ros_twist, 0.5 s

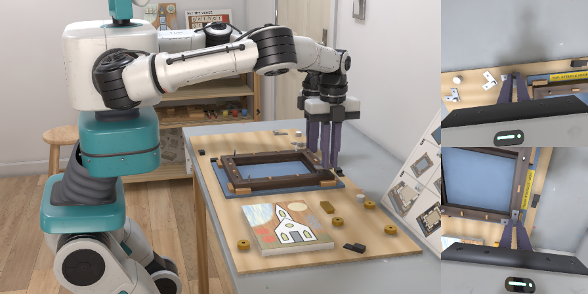R 556 -138 852, 0 0 -100, 100 -4 0, 11. L 607 105 807, 0 0 -100, -2 -100 0, 11. Base. Camera 18 -1316 1350, 20 92 -33, 98 -22 -3

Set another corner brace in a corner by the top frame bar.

right_twist: {linear: {x: 0.001, y: -0.001, z: 0.025}, angular: {x: 0.00, y: 0.00, z: 0.04}}
right_gripper: {position: 0.000}
left_twist: {linear: {x: -0.001, y: -0.002, z: 0.081}, angular: {x: 0.00, y: 0.00, z: 0.02}}
left_gripper: {position: 0.000}
cmd_vel: {linear: {x: 0.000, y: 0.000}, angular: {z: 0.000}}
